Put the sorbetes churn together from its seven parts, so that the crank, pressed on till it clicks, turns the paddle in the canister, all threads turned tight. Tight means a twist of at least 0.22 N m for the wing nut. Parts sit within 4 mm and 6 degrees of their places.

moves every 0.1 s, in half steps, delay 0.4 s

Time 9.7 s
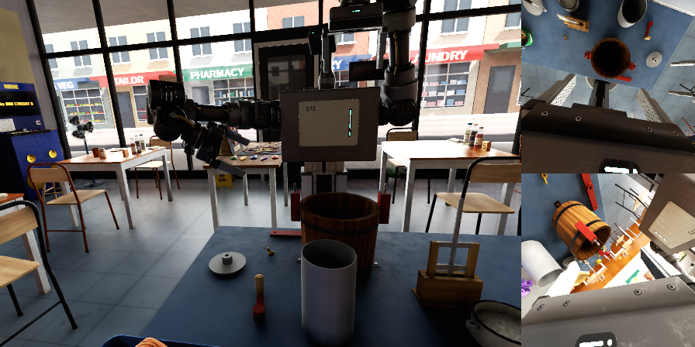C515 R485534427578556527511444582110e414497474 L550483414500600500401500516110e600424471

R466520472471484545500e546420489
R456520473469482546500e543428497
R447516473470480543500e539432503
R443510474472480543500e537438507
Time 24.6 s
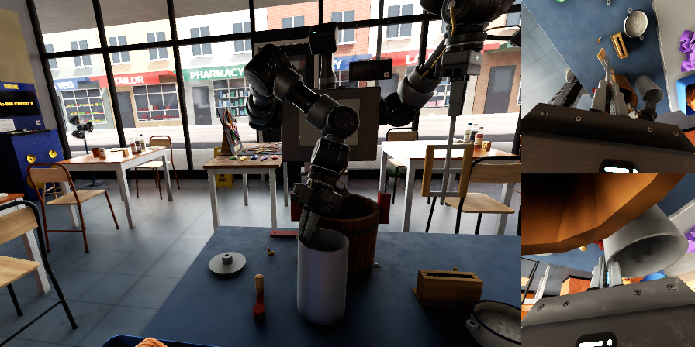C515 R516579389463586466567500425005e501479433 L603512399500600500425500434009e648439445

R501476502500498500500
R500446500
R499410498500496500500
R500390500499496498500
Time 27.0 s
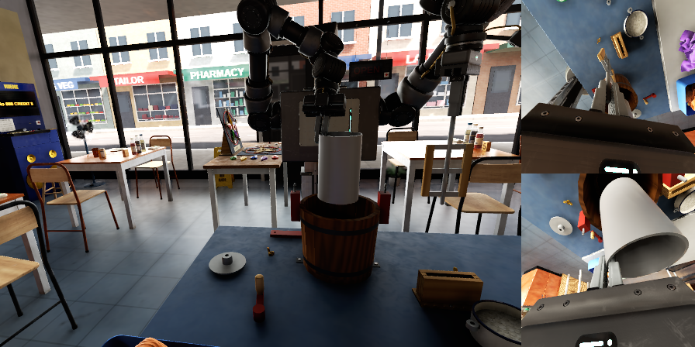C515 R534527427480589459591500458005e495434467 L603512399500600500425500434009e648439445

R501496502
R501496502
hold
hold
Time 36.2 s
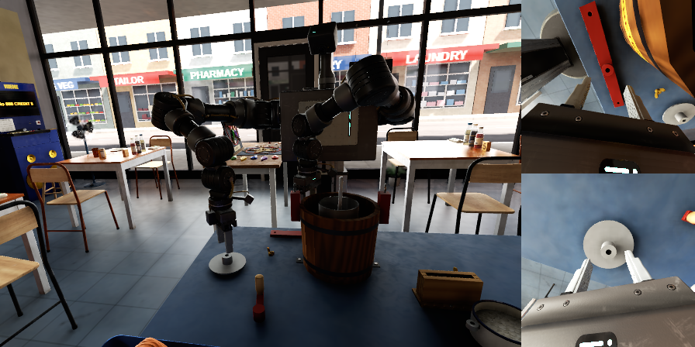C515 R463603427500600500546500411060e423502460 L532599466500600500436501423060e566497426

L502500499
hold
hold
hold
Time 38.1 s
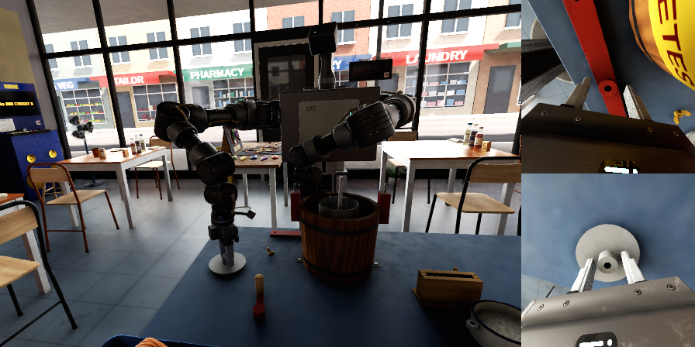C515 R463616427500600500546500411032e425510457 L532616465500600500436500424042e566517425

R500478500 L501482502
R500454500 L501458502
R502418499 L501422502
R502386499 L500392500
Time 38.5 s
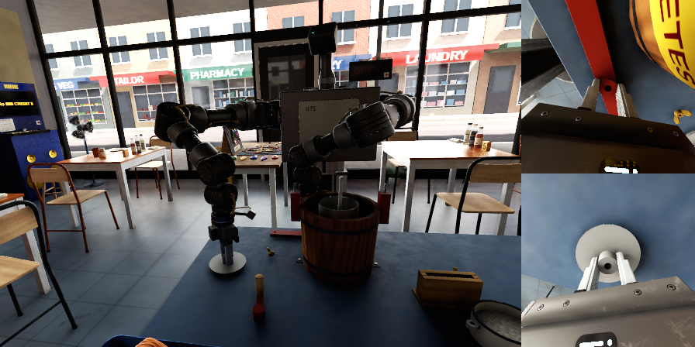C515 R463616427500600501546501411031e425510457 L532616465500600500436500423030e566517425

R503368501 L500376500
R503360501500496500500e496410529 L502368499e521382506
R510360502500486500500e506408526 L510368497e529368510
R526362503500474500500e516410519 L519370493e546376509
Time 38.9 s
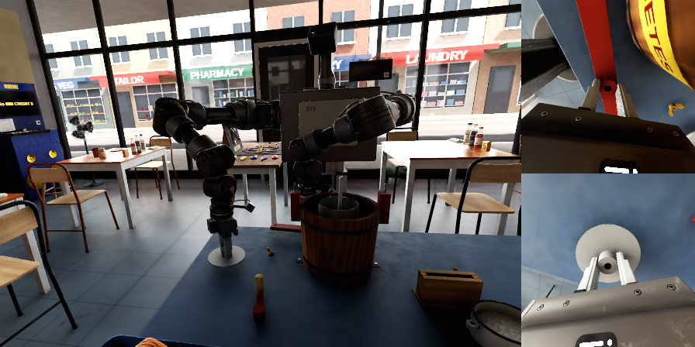C515 R463601426500600500546500411031e423501460 L532602465500600500436500424029e567506424

R553372508501468502500e537402507 L539378483e570398497
R578386509501466502500e556402495 L561388470e591414487
R605408511503466501500e570412479 L584406457e614428478
R625430515502466499500e577434467 L601426451e628444476
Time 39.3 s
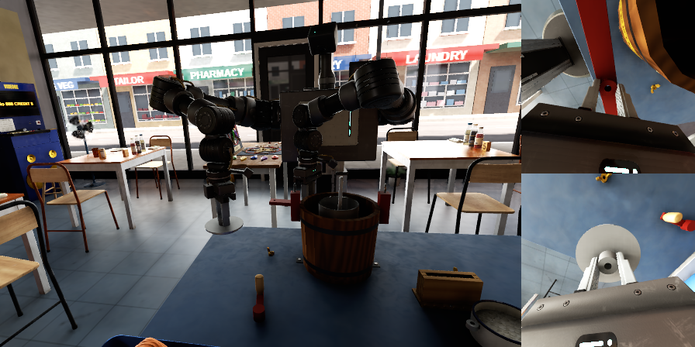C515 R465573427500600500554499416031e423482466 L533576465500600500435500424029e573482426

R633450518502466499500e586448458 L612444446e642442486
R635458517500466500500e594454456 L613456445e649446496
R638464518500468500500e602458457 L616462446e654464501
R633464518501468497500e602462464 L618462445e657482504
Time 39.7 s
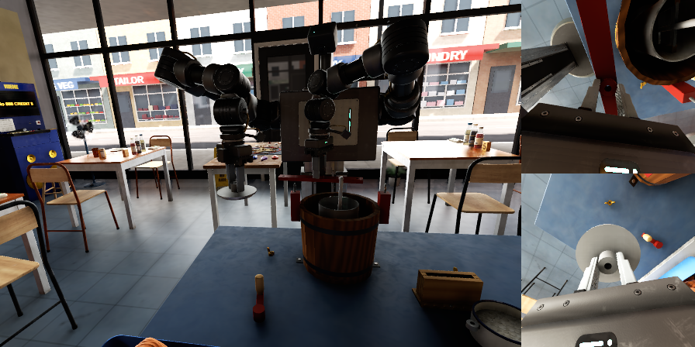C515 R484554429500600500572500430031e436465463 L549556457500600500435500424029e595467422

R613470514501472497500 L620462444e660492514
R585478510499480498500 L617462443e654486534
R546488509500490500500 L615464444e651482554
L613462445e641476571
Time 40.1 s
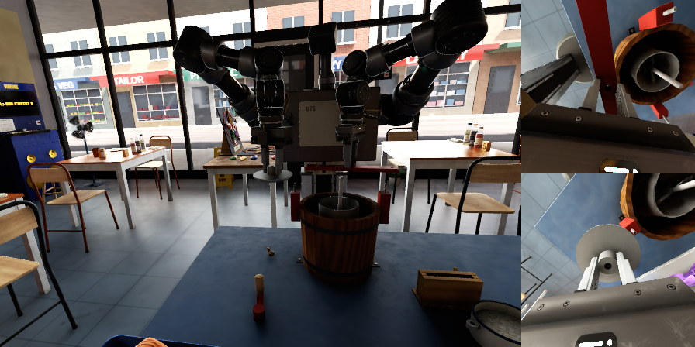C515 R508547432499600500584501446031e456456454 L569549448500600500435500424029e625459421

L614462447e626482577
L615466444e610480584
L617478443e594494574
L613496445e579516553
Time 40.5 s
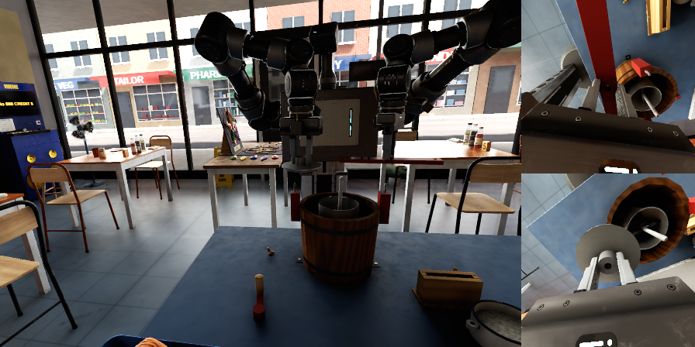C515 R523543434499600500590501457031e466453452 L593542436500600500435500424029e656456431

L586522458e560534522
L554542474e533536499
L523534487e514524493
L506514495e505508496
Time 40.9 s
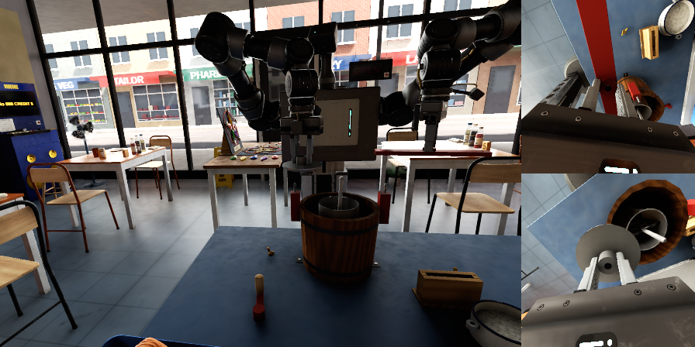C515 R522543434500600500590500457031e466453452 L615536426500600500435500424029e676456445

hold
hold
L501498502
R514500493
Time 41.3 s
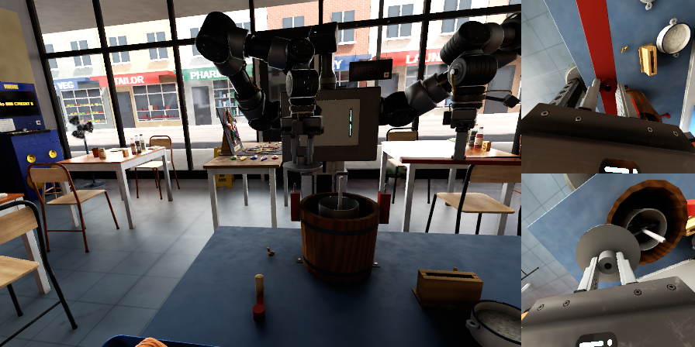C515 R522543434500600500590501457031e466453452 L625543420500600500435500424029e681461445

R536500483
R558500472
R574500464
R582500462
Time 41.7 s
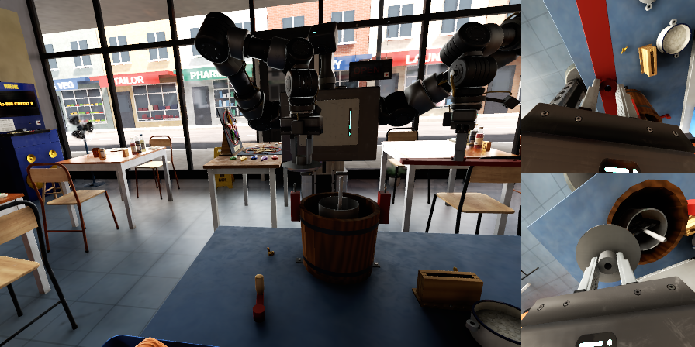C515 R523543434500600500590501457031e467453452 L625543421500600500435500424029e681461445

R582500462499500498500
R568506467
R547516477
R525524488
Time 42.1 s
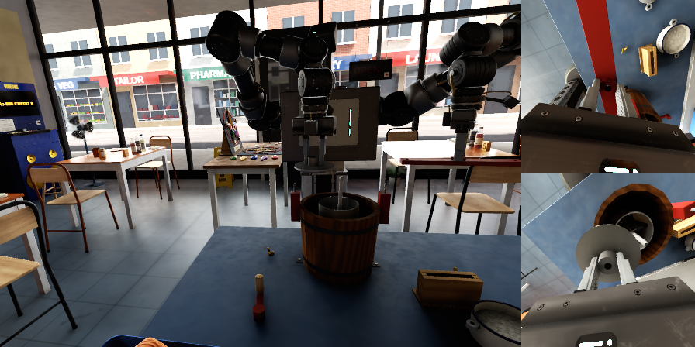C515 R537543427499600501590501457031e480454447 L625543421500600500436500424029e681461445

R509526496
R498524501
R494522505
R495526507
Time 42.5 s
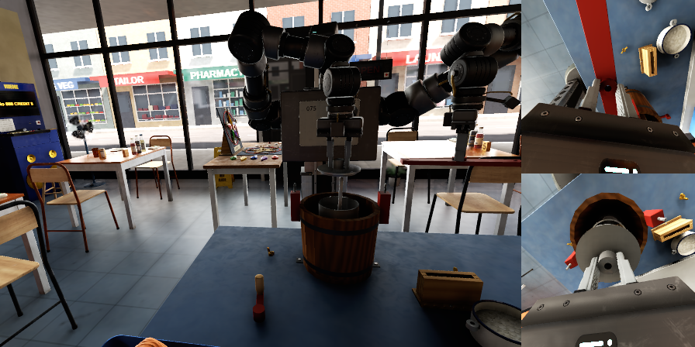C515 R547545422500600501590500457031e491458443 L626543421500600500436500424029e681461445

R495536507
R495546507
R495552504
R498552501
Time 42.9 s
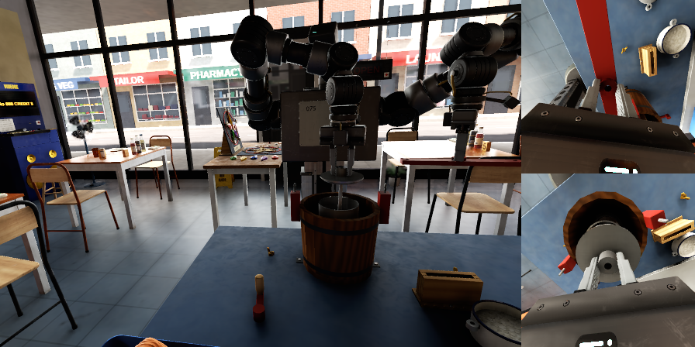C515 R547551422500600500590500457031e491461441 L625543421500600500435500424029e681461445

R500546500
R500538500
R499532503
R499522503
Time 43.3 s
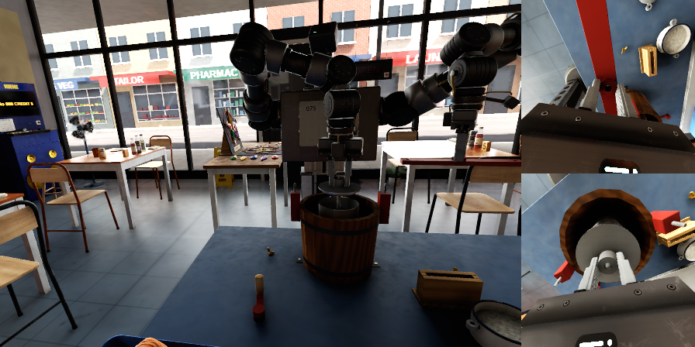C515 R546562423500600500590500457031e491467438 L625543421500600500436500424029e681461445

hold
R500504500500500500521
hold
hold
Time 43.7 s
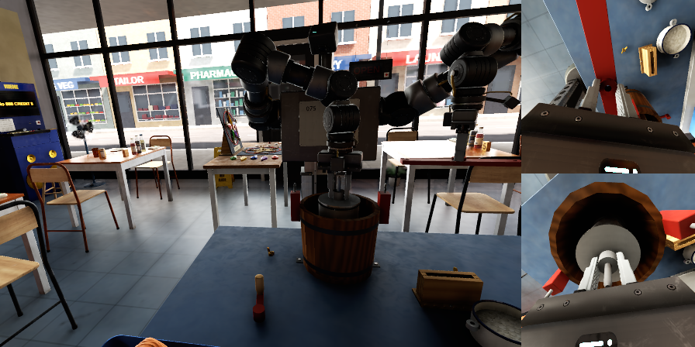C515 R547568423500600500590500457031e492472435 L625543421500600500436500424029e681461445

hold
hold
hold
hold
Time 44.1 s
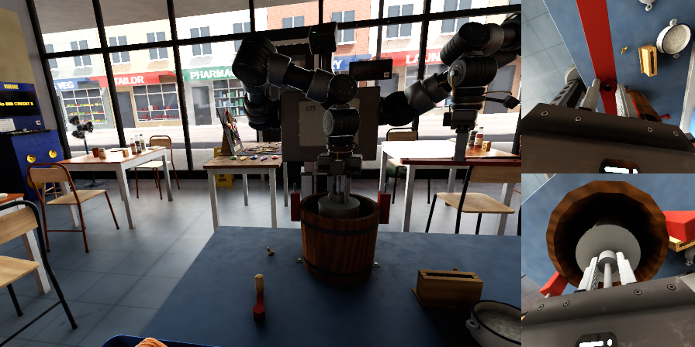C515 R547569423500600500590500457041e492472435 L625543421500600500436500424029e681461445

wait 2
R498478501
R498450501
R500414500e494436534
R496392502500504500500 L495496503
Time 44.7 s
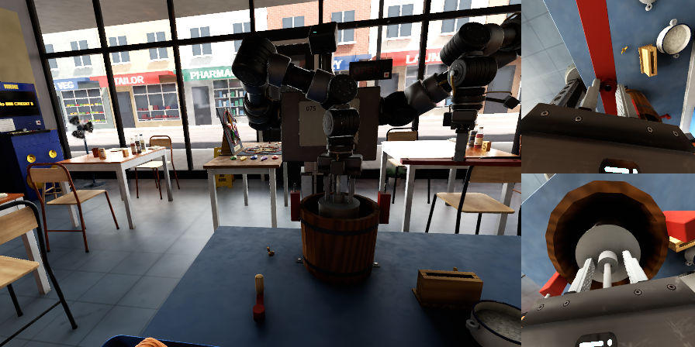C515 R547569423500600500590500457052e492472435 L625543421500600500436500424029e681461445

R475390508500526500500 L466496508500498500500
R448406512500550500500 L430496512498496501500
R411454519500568500500 L391498518498496501500e413464458
R384496523500576500500 L367496520497494499500e386458453
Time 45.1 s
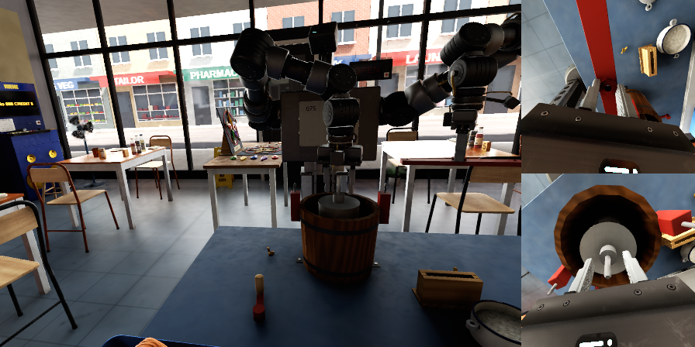C515 R546557423500600500590500457052e490462441 L625543421500600500436500424029e681461445

R374526525500580500500 L358496522497494499500e369462455
R377534526502580499500 L354496524498494501500e363468460
R382538526502580499500 L358496524499494503500e361474470
R382540526501582502500 L359496526497494504500e358480478
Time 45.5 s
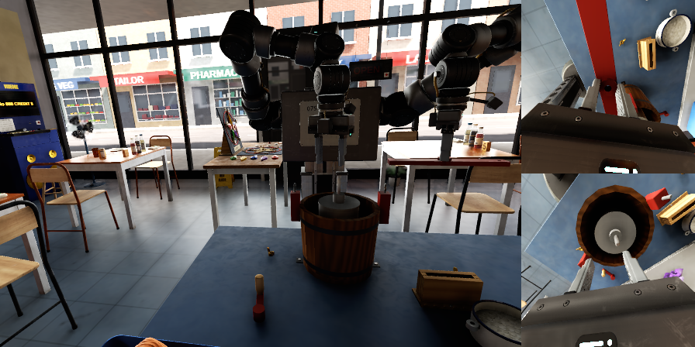C515 R531543426500600500564500423052e474456447 L607542424500600498438499421029e665455437

R382540526501580502500 L361496525496494502500e361488488
R382540526501580502500e407520556 L362496523496494502500e363492497
R382540526500580500500e412518565 L383498519498494501500e385498505
R388536525500576500500e416526565 L412498516e418500509
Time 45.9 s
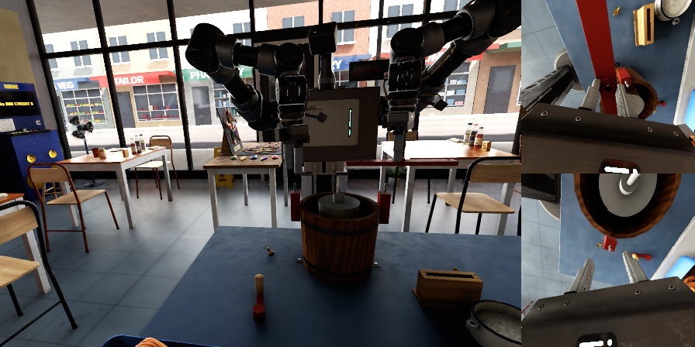C515 R507550431501600500513500401052e451463453 L578542428500600497442498419029e636449430

R407530523501566502500 L455496508499498503500
R428524517501550502500 L486496503
R462512509499528503500
hold
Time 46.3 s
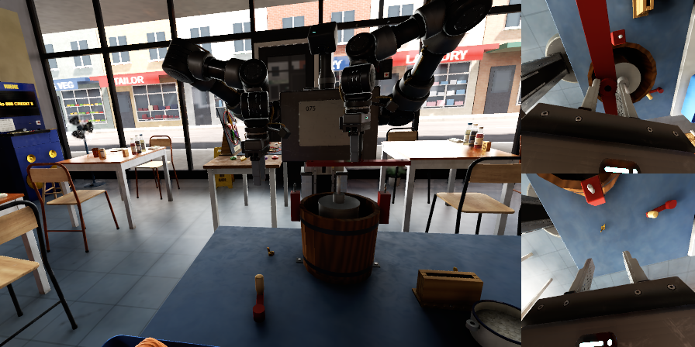C515 R483558437501600500458501409052e432468465 L554542433501600496445497417029e612448431

hold
R502500499
L500498500
R500500500 L495500489
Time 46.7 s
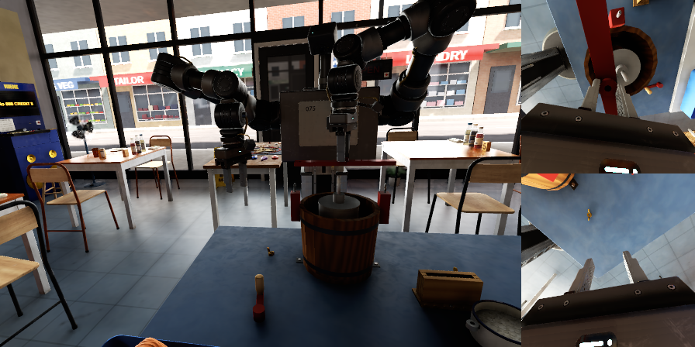C515 R473562439500600500438500422052e424473471 L552542433499600495445496416029e611448431

L483504470
L476510456
L473514453
L478518464
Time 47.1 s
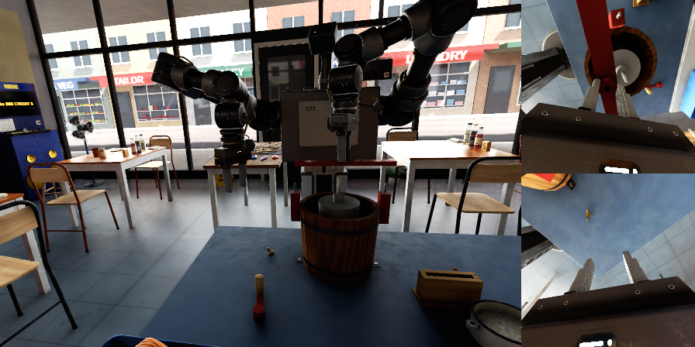C515 R473562439500600500438500422052e425472471 L552542433500600495445496416029e611449431

L489522483500500500500
L498526496
L501526502
L501526502
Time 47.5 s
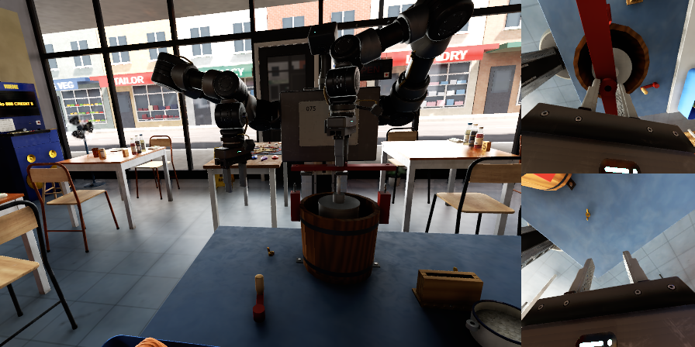C515 R473562439500600500438500422052e425472471 L547545424500600496445496416029e606452429

L501524502
L500524500
L500524500
L501524502
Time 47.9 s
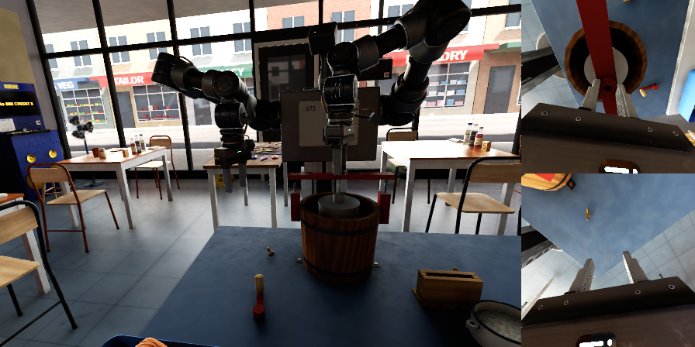C515 R473562439500600500438500422052e425472471 L546551423500600496445496416029e604456426

L501524502
L500520500
L500512500
L500504500500500500525
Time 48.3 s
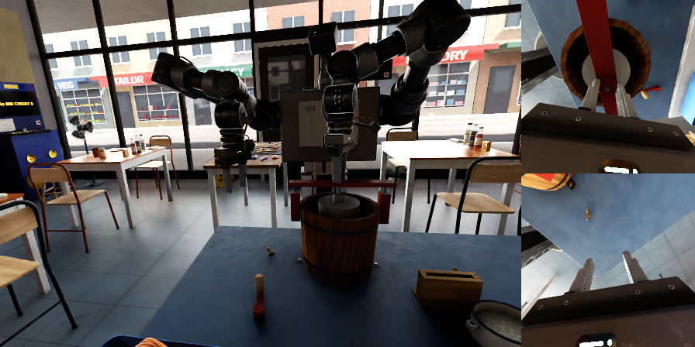C515 R473562439500600500438500422052e425472471 L546556423500600496445496416029e603459424

hold
hold
hold
hold
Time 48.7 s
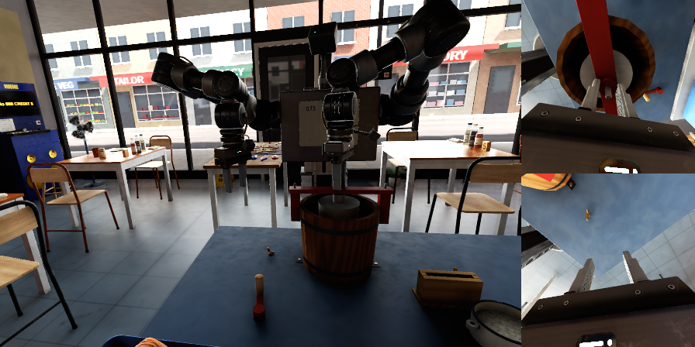C515 R473562439500600500438500422052e425472471 L546559423500600496445496416029e602461423

hold
hold
hold
R526504499495520498494 L500472500500498500500
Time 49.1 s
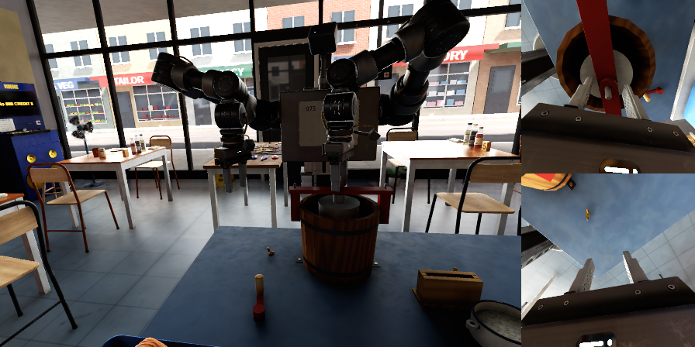C515 R473562439500600500438500422052e425472471 L546559423500600496445496416054e602461423

R552508497490542498500 L504442500500492500482e514458524
R577512498486562498500 L524414504500466500500
R589518499484570494500e562486441 L551410509501440502500
R586532498482576491500 L587444509502424504500
R574550497481576489500 L612490506502420504500
R549574496484566490500 L622532499501420502500
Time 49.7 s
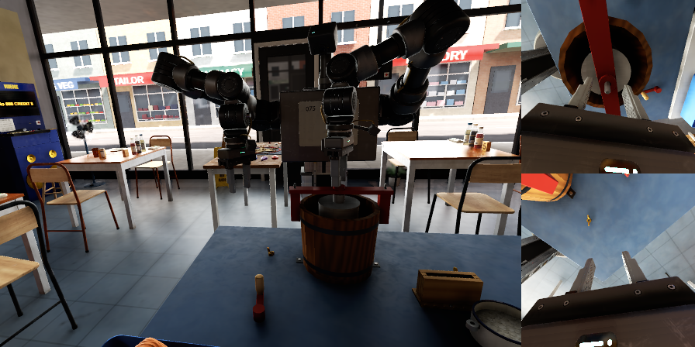C515 R481563438500600494420496439046e429472465 L548550423500600496453497412044e606455427

R524596495488552490500 L618550492501420502500e607534482
R505616497492532493500 L616560486503418501500e603542483
R498622501 L612560479503418501500e603546488
R499614503 L610560471503420501500e600552491
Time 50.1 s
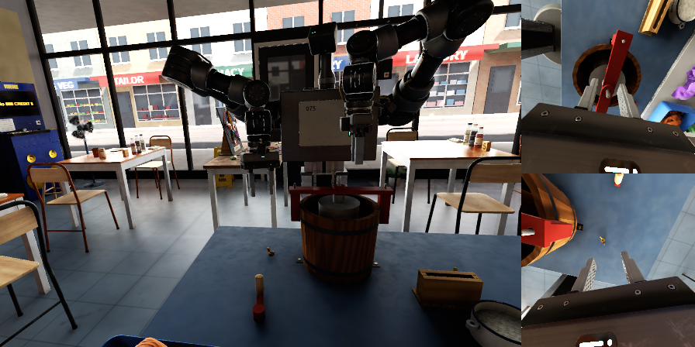C515 R495571438500598483402497481046e443475451 L565543425500600496499496400036e627453426

R500598500 L609558463501420502500e598554499
R500572500 L604560454501420502500
R498544501 L602564448500420500500
R498518501 L589574446500420500500
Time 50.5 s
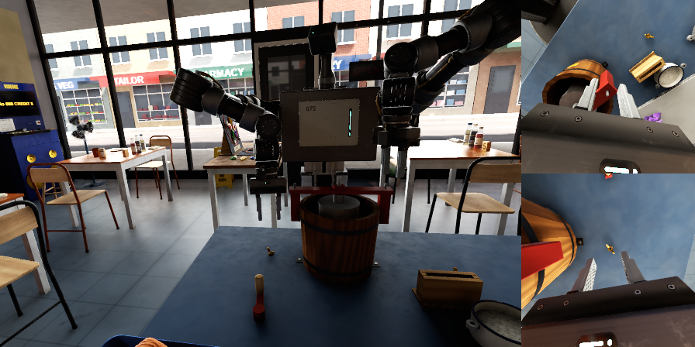C515 R497594438500598478400500500046e447496441 L588555421500600498553498415036e648463423

L580584445500420500500
R500500500 L565598451500420500500e536572491
L551610458500420500500e520574486
L531616472500424500500e508588480
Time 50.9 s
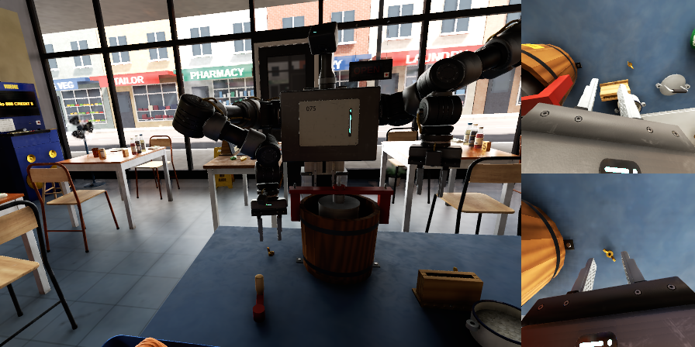C515 R497607438500598478400500500046e446507440 L609568412500600499590500457036e666476424

L516616483500430500500e506602481
L505598493500456500500
L501572497498482501500
L497536499
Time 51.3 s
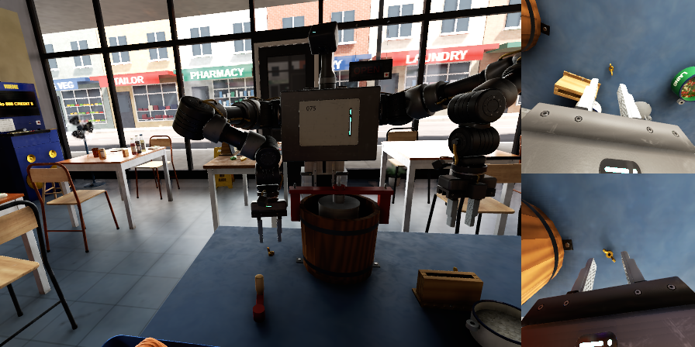C515 R497607438500598478400500500046e446507440 L622588403500600500599500512036e671492421

L496512500
hold
hold
hold
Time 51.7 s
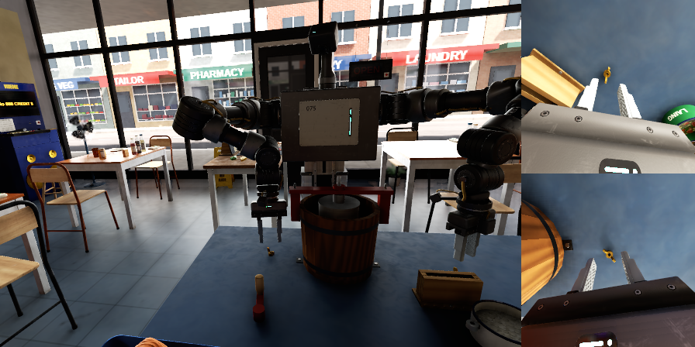C515 R497607438500598478400500500046e446507440 L623607401500600500592500538036e671505419

L500498500
hold
hold
L498498501
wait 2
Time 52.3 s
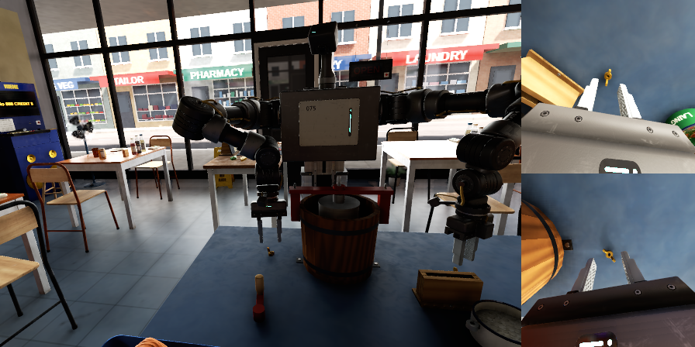C515 R497607438500598478400500500046e446507440 L623607401500600500593500538036e671505419

hold
R501524502 L500524500
R501546502 L500548500
R501556502e502548499 L501560502501500497500
R499550498500502500460 L500554500502500499464
R500530500500500500460 L500532500500500500500
